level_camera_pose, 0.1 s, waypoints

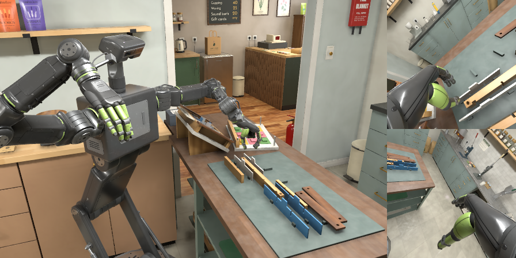R -220 290 755, 0 100 0, 80 0 -60, 96, tips 15 -12 123, 21 106 124, 4 106 125, -13 107 122, -28 104 102. L 245 584 1271, 0 100 -1, -98 0 -20, 33, tips 15 -22 125, 24 -70 125, 6 -71 125, -10 -40 66, -22 -39 59. Base. Camera 687, -1 36 93, 100 3 0
R445573439500600500580500440096t500500500i500500500m500500500r500500500l500500500 L561646568500600499402500480033t500500500i500500500m500500500r500500500l500500500 B500500500

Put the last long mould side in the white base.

L563646549500600499402500478033r500500499l501500499
